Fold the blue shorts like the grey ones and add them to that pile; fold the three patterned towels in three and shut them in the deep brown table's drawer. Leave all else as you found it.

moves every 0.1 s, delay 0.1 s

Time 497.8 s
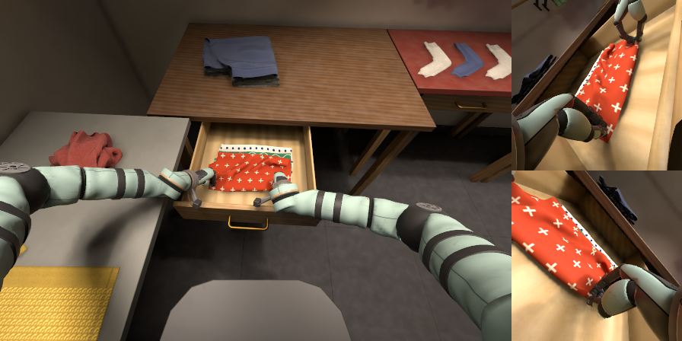C558 R517670338501599511507489599000t513537602i517548604m503549604e580601281 L459670342505600508445510417000t512464605i518457606m503458606e400578289 E500549

Rm501491496 Lt501488496i499508497m500505498
Lt503474488i497517492m501510494
R500497500 L501498499t506462478i496524486m502514492
R501495500 L501496499t507463477i496525485m502514492
R501493500 L501493500t507465478
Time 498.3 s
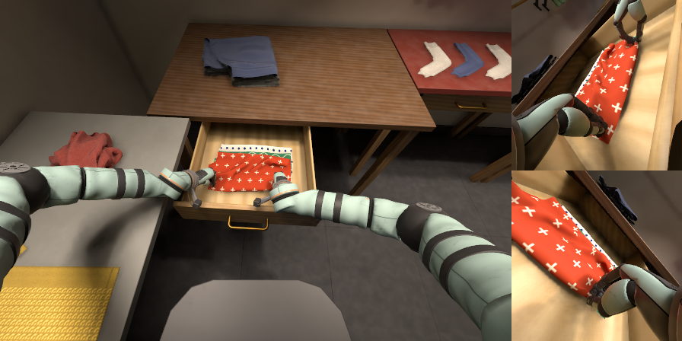C558 R517669338501599511507489599000t514537602i517548604m504549604e580601281 L459670342505600508445510417000t511459604i518460605m503461605e400578289 E500549

R501491500 L501489500
R502489500 L501488500m502512492
R501489500i499478489 L501488500
R501490500 L501489500i496523486
R501491500 L501491500
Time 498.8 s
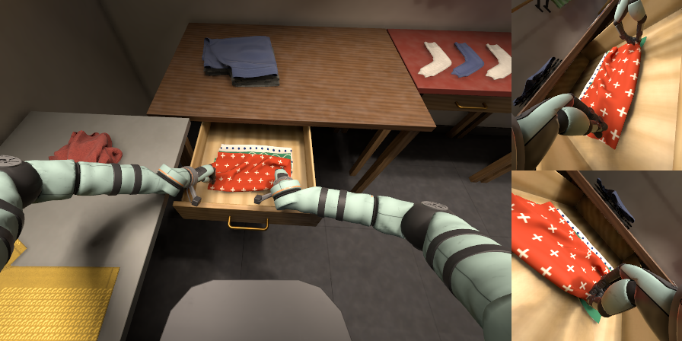C558 R518665339501599511507489599000t514537602i517548604m504549604e581600282 L460665342505600508445510417000t512456603i518460605m503462605e399574290 E500549

R501492500t504529483 L501492500t501507501i500498500m500496500
R501494500 L501494500t500508501i500498501
Rm500490495 L501496499i501498500
Rt503529482 Lt499503499i500503499m500499500
Ri498477488 Li500503499
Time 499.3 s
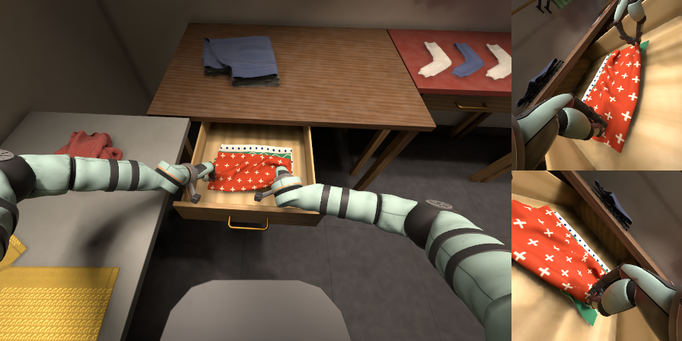C558 R518662339501599510507489599000t514537603i518548605m504549604e582599282 L460662343505600508445510417000t512459603i519456606m503461604e398571290 E500549

Lt499501499i500503499
hold
hold
Lt498501500i500501500
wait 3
Lm499498501
L501498499500499500500t498502500i500501500m499497501
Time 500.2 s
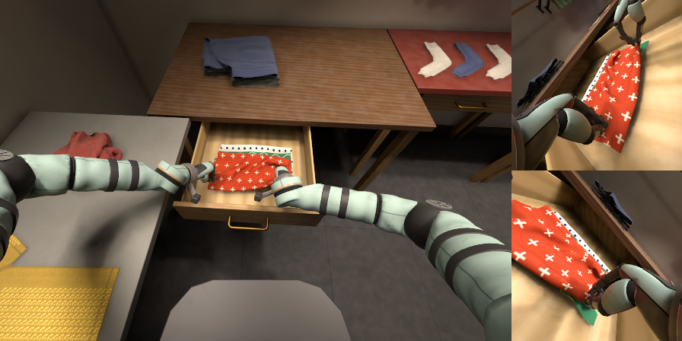C558 R518662339501599510507489599000t514537603i518548605m504549604e582599282 L460662343505600508445510417000t512459602i521458606m503461604e398571290 E500549

L502498498500497500500t498506501i501498501m499495502e503498503
L503498496500495500500t498510501i500494502m499492502e502501502
Re500497504 L504498493500492500500t498514501i500490502m499490502e500506498
L504499492501490500500t498510501i499494501m499494501
L504499493501490500500t499510501i500490501m500492500
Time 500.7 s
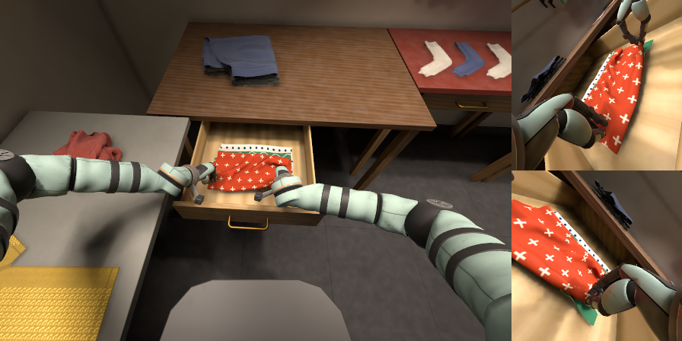C558 R518662339501599511507489599000t514537603i518548605m504549604e583598282 L461661341505600508452509413001t511467602i521454607m502454606e398572290 E500549

R500498499 L504498494501489500500t500504501i500494500m501496500
L504498494501489500500t501507501i499489500m501492500
L504499494501490500500t502502501i499495499m501497500
L504499495501490500500t502506501i499490499m501493500
L503499495501490500500t501501500i499498498m501498499
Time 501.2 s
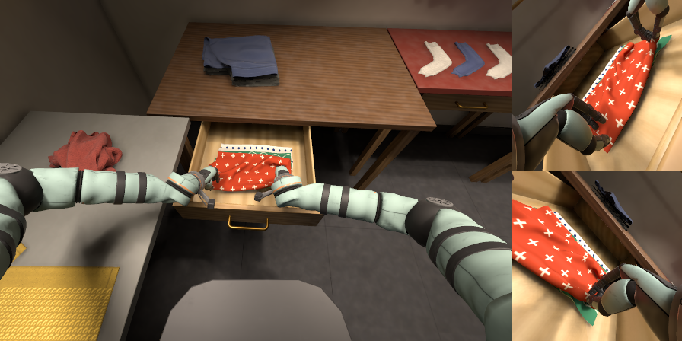C558 R518662339501599511507489599000t514537603i518548605m504549604e583598283 L463662338503599510470511405019t511477604i519446607m503445606e398578287 E500549

L502498496501490500500t501506500i499493499m500493499
L502499497501491500500t500502500i499499499m500498500e506508499
L502502498501493500500t501506500i499494499m500494500
L502505498501495500500
L501508498501496500500t501504501i500496500m500496500
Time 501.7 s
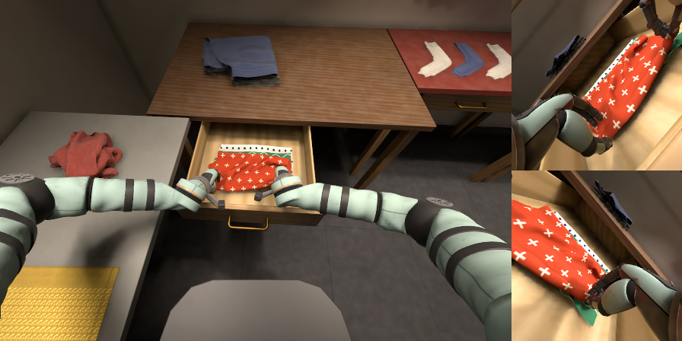C558 R518662339501599511507489599000t514537603i518548605m504549604e582598283 L464662337502599512487512402030t512482604i518440606m503439605e401583286 E500549

L501510498501497500500t500503501i500497500m500497500
L501511498500498500500
L501510499500498500500t500501500
L500507499
L500503499501499500500
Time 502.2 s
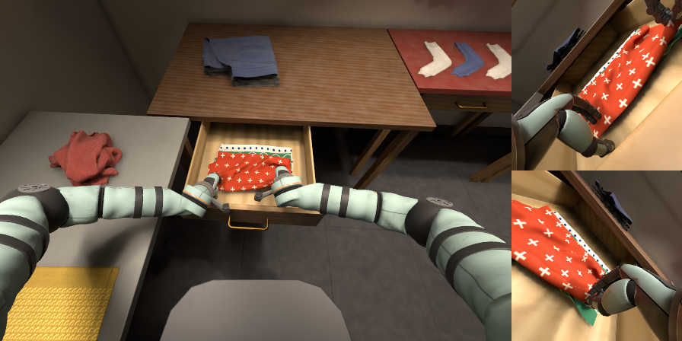C558 R518662339501599510507489599000t514537603i518548605m504549604e582598283 L465668336501599513493513401039t512487605i518435605m503435605e404588284 E500549

hold
L500500499
hold
hold
hold
hold
hold
hold
hold
hold
Lt501501500
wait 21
L501500499t500497500i500502500m500501500
L501500500500500500500t501489498i500507499m500504499
L501500501t502478495i500514497m500508498
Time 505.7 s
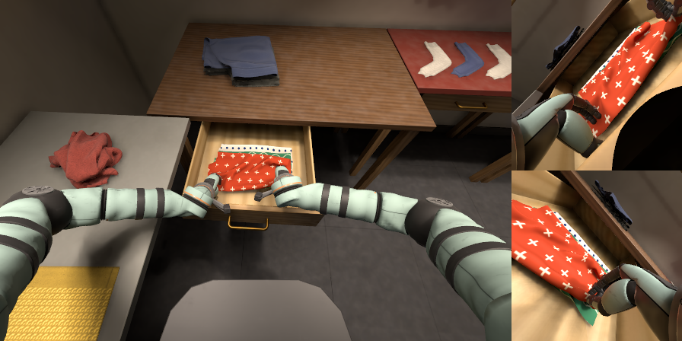C558 R518662339501599511507489599000t514537603i518548605m504549604e582598283 L465670337501599513494513401040t513487604i518435605m503435605e404589284 E500549

Lt502474494i500516497m500509498
L500499501t503472490i499519495m500512497
L500498501500500500500t501484494i500512497
Lt498514505i500492503m500497502
L500498500t498519507m500495503e503497504
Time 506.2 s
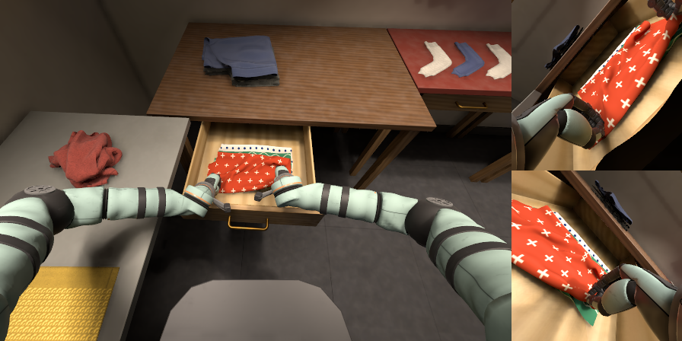C558 R518662339501599511507489599000t514537603i518548605m504549604e582598283 L465670337501599512494512401000t514459598i517452602m503448602e405589284 E500549

L500499501
L500499501t500507502i500498501m500501501
L500499501
L500499501499500500500t500499500m500502500
L500499501t500496500i500501500
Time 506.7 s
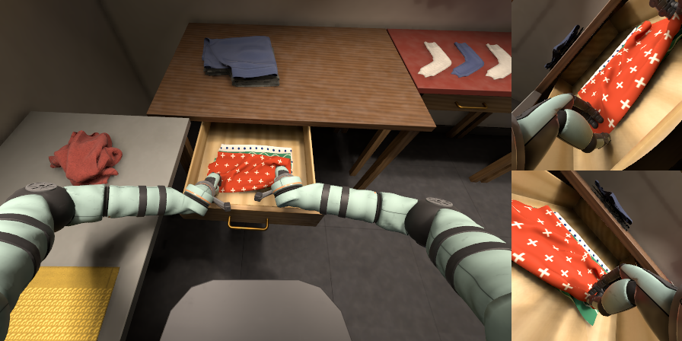C558 R518662339501599511507489599000t514537603i518548605m504549604e582598283 L465670338501599512494512401018t513476604i517445605m503445605e405588285 E500549

L500499501t501487497i500506498m500503499
L500499501t502478491i500513495m500506497
L501499501t504469484i499520491m501511495
Lt504475485i499517492
L500498501t503482490
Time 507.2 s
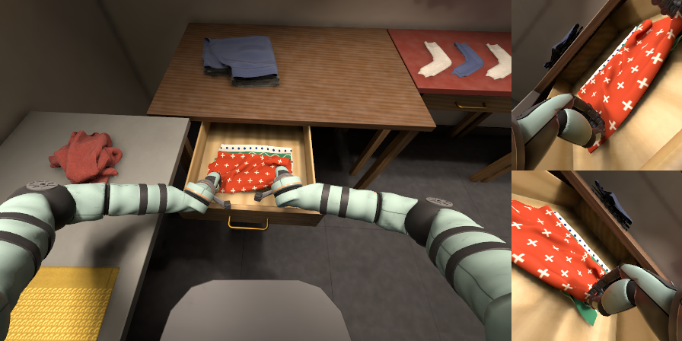C558 R518662339501599510507489599000t514537603i518548605m504549604e582598283 L465670339501599511494511401000t513459599i517453602m503451602e406588286 E500549

Li501516493m500505499
L500499501499500500500t500512507i499497503m499498504
Lt500510506i498497503
L500499500t500508506i497498503m500500503
L500499500t501502503i499502501m500503501
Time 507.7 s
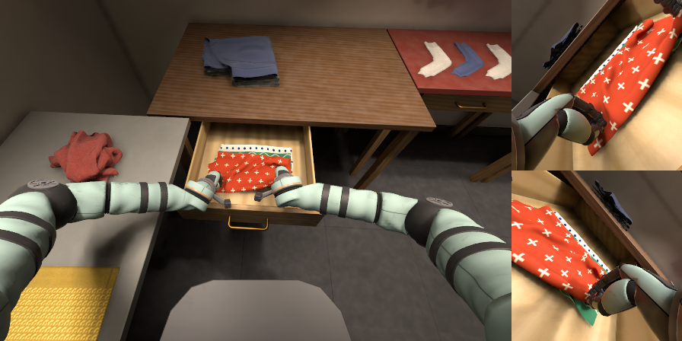C558 R518662339501599511507489599000t514537603i518548605m504549604e582598283 L465670340501599511494511401000t512460602i519454604m503453604e406588286 E500549

Li500504500m500504500
Lt500496500i500505499m500504500
Li500505499m500505500
Li500505499
Lt501496499i500506499m500505500
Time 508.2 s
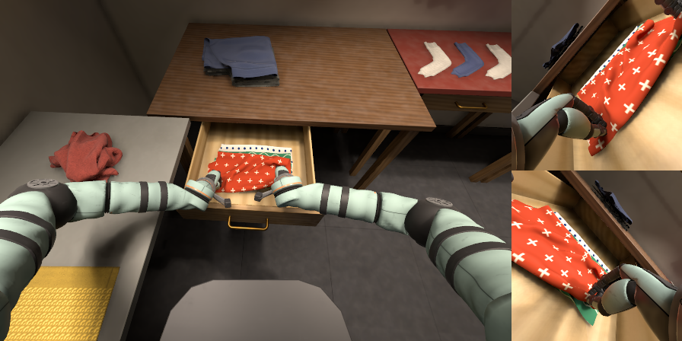C558 R518662339501599511507489599000t514537603i518548605m504549604e582598283 L465670340501599511494511401000t512463605i518456606m503457605e406588287 E500549

hold
Lt502482494i498512495m501506497
Lt505468485i496520490m501511494
Lt507459476i496524486m501514492
Li496523486
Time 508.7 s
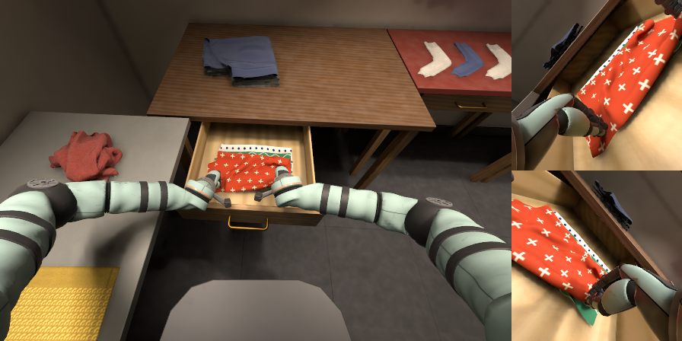C558 R518662339501599510507489599000t514537603i518548605m504549604e582598283 L465670340501599511494511401000t511462605i518461605m504461605e406588287 E500549

hold
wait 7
L500497499
L500493498t507465478
L499489499t505474486i498514492m501507495
L499486499t503489495i499506497m500502498
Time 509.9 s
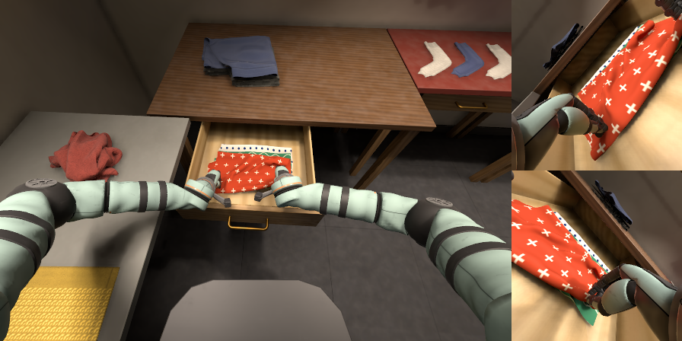C558 R518662339501599510507490599000t514537603i518548605m504549604e582598283 L465669340501599510494510401000t511459604i518462604m504462605e406587286 E500549

L500489498t502508500i501493501m500492500
L500494497t502506501i500496501m501497501
L499497497t501511501i500493501m501493501
L499498497t501508502i499497501m500496501
L500498497501500500500t501513502i501492501m500490501
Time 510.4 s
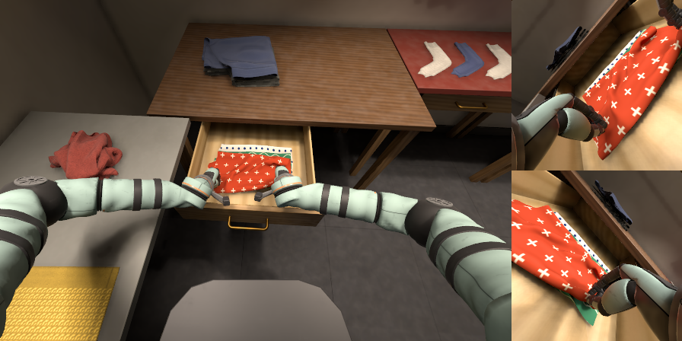C558 R518662339501599511507489599000t514537603i518548605m504549604e582598283 L464665339501599511494511401000t511460603i519457605m503458605e403585286 E500549

L500498496t501506501i499498500m500497500
L499498496t501508500i499494499m500493500
L499498496t500502500i499499499m500499500
L499498496t500507500i500493500m500494500
L499498496501500500500t500502500i500497500m500498500
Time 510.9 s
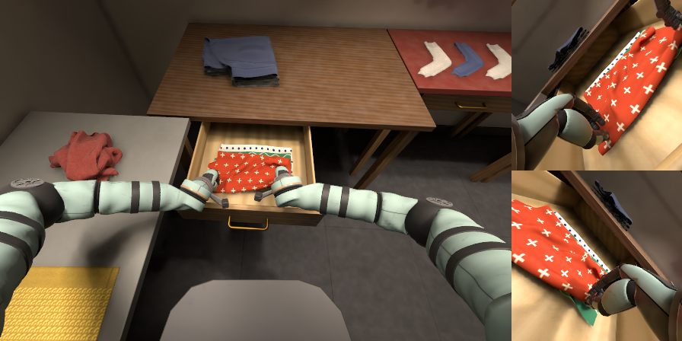C558 R518662339501599511507489599000t514537603i518548605m504549604e582598283 L464664338501599511494511401009t513472604i518450605m503449605e402585285 E500549

L499499496t500507500i500493500m500493500
Lt500502500i500498500m500498500
L499501499t500507500i500494500m500493500
L499504499t500502500i500498500m500498500
L500507499t500507500i500493500m500493500e504502502
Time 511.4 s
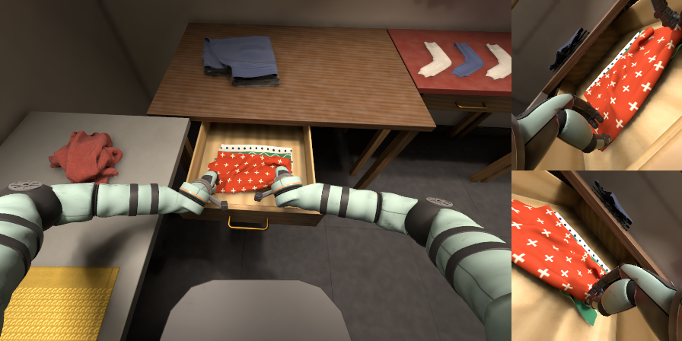C558 R518662339501599511507489599000t514537603i518548605m504549604e582598283 L463665336501599512494512401021t513477604i518444605m503444605e402586284 E500549

L500509499t500511500i500490500m500490500
L500507499t500510500i500490500
L500504499
L500502499
hold
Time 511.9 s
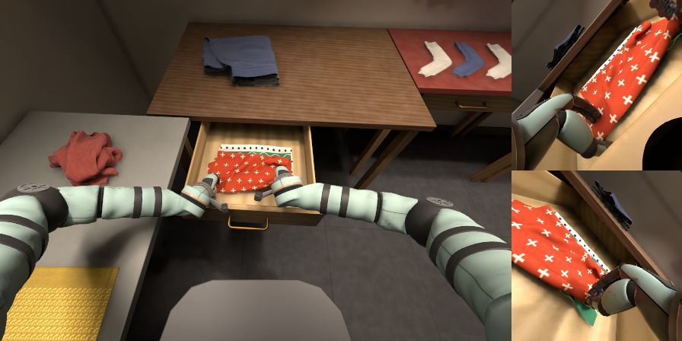C558 R518662339501599511507489599000t514537603i518548605m504549604e582598283 L463669336501599512494512401044t512489605i518432605m503432605e403588284 E500549

hold
hold
hold
Lt501502500
hold
hold
hold
hold
hold
hold
Lt501502501
hold
hold
Lt501503500
hold
hold
hold
hold
hold
hold
Lt501503500
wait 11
Lt501501500
L500500500t500493500i500505500m500503500
L500500501t501481497i500512499m500507499
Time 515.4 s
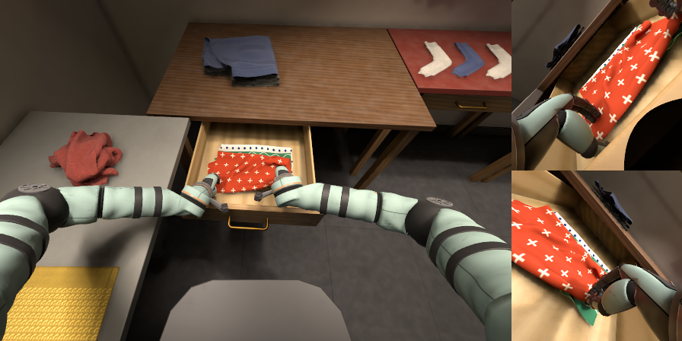C558 R518662339501599511507489599000t514537603i518548605m504549604e582598283 L463669336501599512494512401046t513490605i518432605m503432605e403588284 E500549

L500500501t502476495i500515498m501508498
L501500502t503469490i499520495m501512497
Lt502480493m500511498
L500498501t498515504i500492502m500499502
L500498501i501489504m500496503
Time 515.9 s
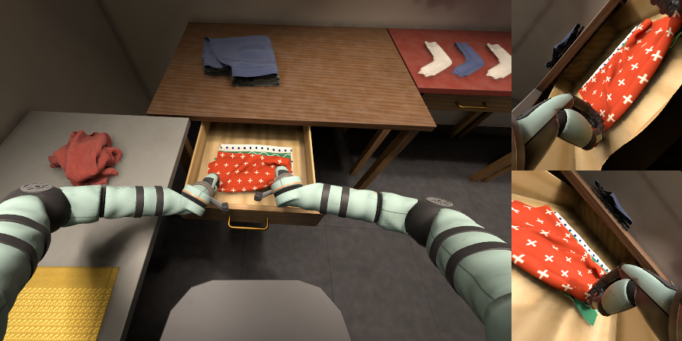C558 R518662339501599510507489599000t514537603i518548605m504549604e582598283 L463670337501599512494512401001t515462598i517451602m504446603e404588284 E500549

L500498501t498523506i501489503m500495502
L500499501t499507502i501499501m500501500
L500499501t500500501
L501500501t500496500i500504500m500503500
Lt500492499i500503499m500501500
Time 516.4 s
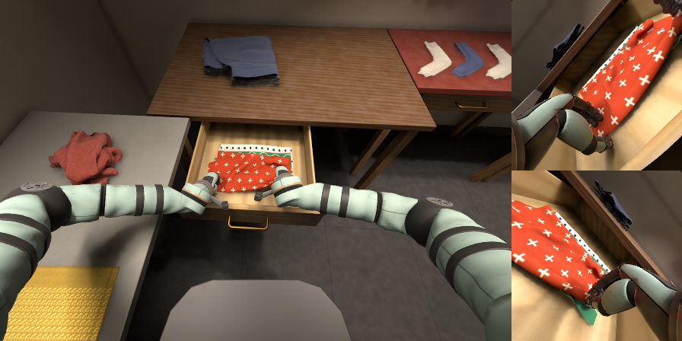C558 R518662339501599511507489599000t514537603i518548605m504549604e582598283 L463670339501599512494512401027t512482605i518442606m504442605e404588285 E500549

L500501501t501484496i499507498m500503499
L500500501t502479494i499511497m500505498
Lt502485496i499508498m500504499
Lt501493498
Lt500500501i500501500
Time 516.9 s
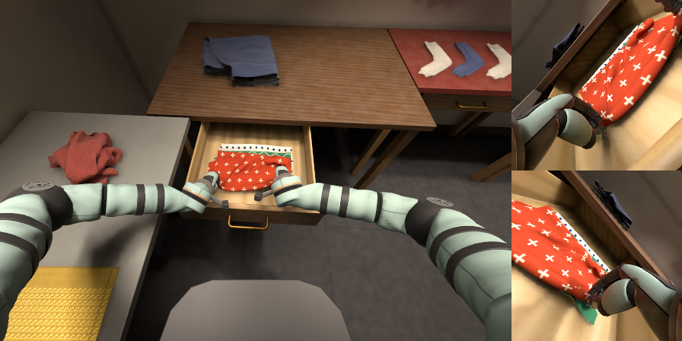C558 R518662339501599510507490599000t514537603i518548605m504549604e582598283 L463670339501599512494512401001t514464601i517451603m504447604e405588285 E500549

Lt500503502i500499501
hold
Lt499503502m500500501
Lt499503501
Li501499501
Lm500501500
Lt500501500
Li500499500
Lt500501500
